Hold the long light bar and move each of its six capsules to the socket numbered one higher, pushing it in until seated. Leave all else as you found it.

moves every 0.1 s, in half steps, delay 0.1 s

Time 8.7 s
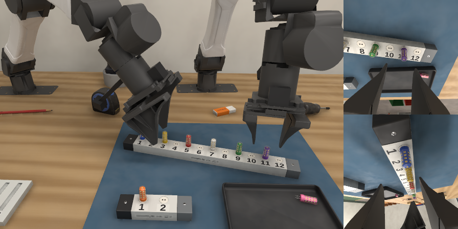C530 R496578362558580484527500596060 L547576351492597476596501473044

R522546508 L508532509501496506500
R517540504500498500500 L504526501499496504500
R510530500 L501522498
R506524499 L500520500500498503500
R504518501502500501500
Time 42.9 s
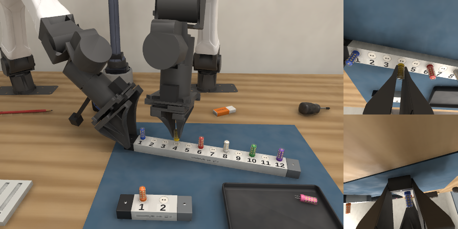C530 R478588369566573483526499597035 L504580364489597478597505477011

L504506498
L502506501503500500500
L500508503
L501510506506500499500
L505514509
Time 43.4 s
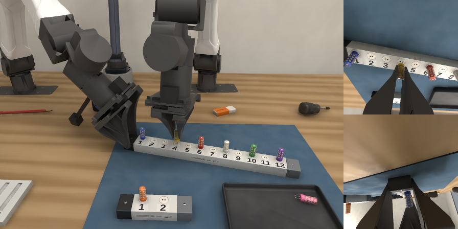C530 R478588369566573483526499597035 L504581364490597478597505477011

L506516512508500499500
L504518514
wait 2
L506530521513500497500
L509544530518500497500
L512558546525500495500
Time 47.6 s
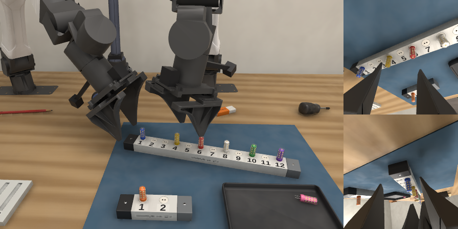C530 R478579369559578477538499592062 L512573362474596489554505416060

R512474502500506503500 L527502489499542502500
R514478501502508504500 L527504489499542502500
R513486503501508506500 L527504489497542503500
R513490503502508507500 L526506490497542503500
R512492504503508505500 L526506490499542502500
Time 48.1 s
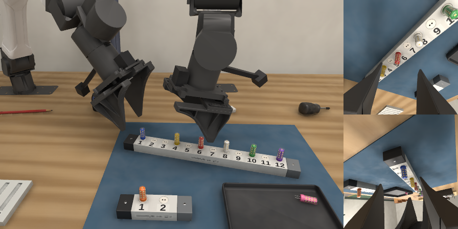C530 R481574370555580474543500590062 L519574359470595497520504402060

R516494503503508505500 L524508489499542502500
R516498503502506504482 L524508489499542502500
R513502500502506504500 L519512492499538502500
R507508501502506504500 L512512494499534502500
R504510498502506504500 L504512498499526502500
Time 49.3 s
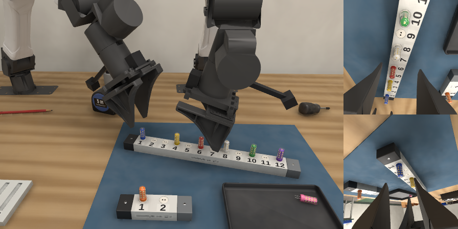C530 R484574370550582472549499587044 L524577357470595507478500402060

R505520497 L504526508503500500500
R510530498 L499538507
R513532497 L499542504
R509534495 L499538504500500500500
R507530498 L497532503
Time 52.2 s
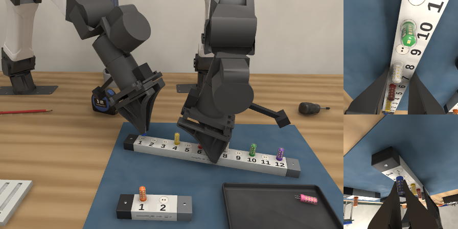C530 R489577367552580471550499587011 L523588358470595508478501402035

R529488490498500499500
R518512494503500505500
R503540503508500512500
R495546506
R495536506
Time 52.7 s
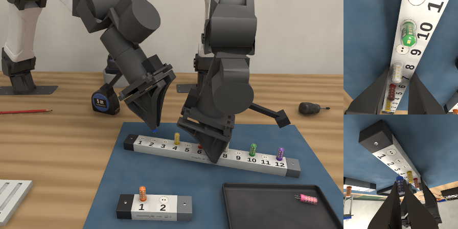C530 R493577366551581472550499587011 L523588358470595508478501402035

R496518505503502505500
R497508503
R500504503502500501500
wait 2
R502502504
R505502504
R505504504
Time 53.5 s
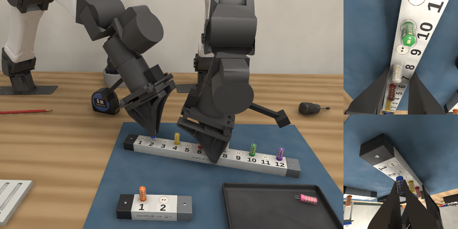C530 R492579366549583473550499587011 L523588358470595508478501402035

hold
R500504503
R500508503
R496514505502500504500
R494518508503500505500
R490522510505500507500
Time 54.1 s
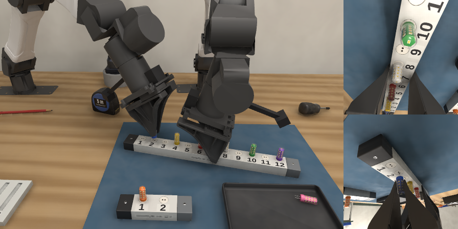C530 R492580366549583473550499587011 L523588358470595508478501402035

R486528511505500509500
R486528514507500511500
R486528511
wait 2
R475548518511500514500
R463570527515500523500
R447594542522500530500
R426622553530502540500
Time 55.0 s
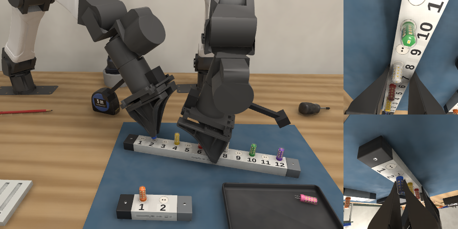C530 R492581367548584473550499587011 L523588358470595508478501402035

R414644564533500548500
R400664568537500553500
R396672570
R401670574
R410646566535500546500
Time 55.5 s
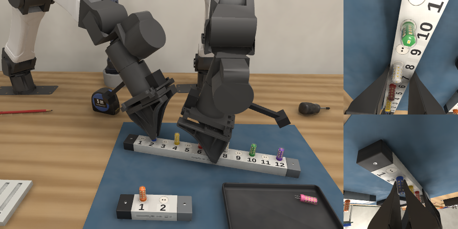C530 R492583367548583473550499587011 L523588358470595508478501402035

R424618552530502540500
R450584539521500528500
R474548520511500514500
R499510507503498503500
R513480490496500492500 L501564547524500499500
R509488495497500495500 L500538528513500500500
R503504503500498500500 L500510510504500501500
R500506500 L496504507503502500500
R502504504
L499506504
hold
R502506504502500501533 L501504506502500501520
hold
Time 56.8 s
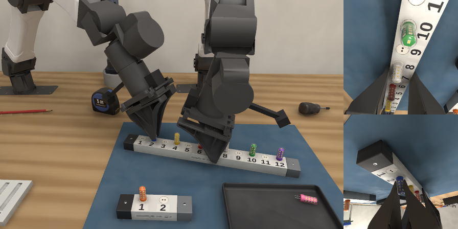C530 R492582367549583473550499587013 L524587358470595507479501402051

L496504505
hold
R500500500 L502498501
R493482505 L506478499
R486458514 L508454496
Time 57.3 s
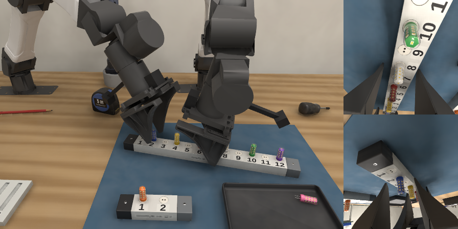C530 R492581367549583473550499587044 L524587359470595509478502402055

R472428521 L519428490
R464410525 L530412488
R461418525 L533416491
R461440522 L531432494
R466466519 L522452495
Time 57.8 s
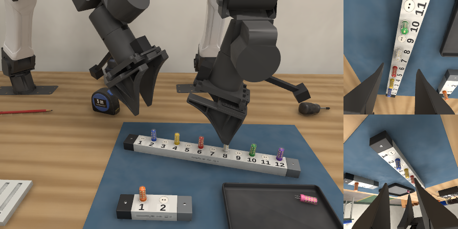C530 R484564372550582473550499587044 L530570357470595509478502402055

R474484513 L514468496498500499500
R485492506 L508486499
L506496499
R496494502
hold
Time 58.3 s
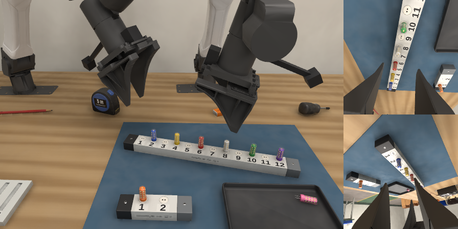C530 R481563373549583473550499587044 L531566356470595508478501402055

hold
hold
hold
hold
hold
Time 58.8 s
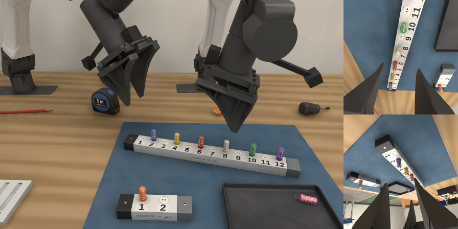C530 R481563373549583473550499587044 L531566356470595507478501402055

hold
hold
hold
hold
hold
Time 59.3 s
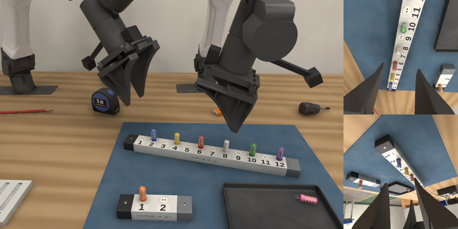C530 R481563373549583473550499587044 L531566356470595507478501402055

done
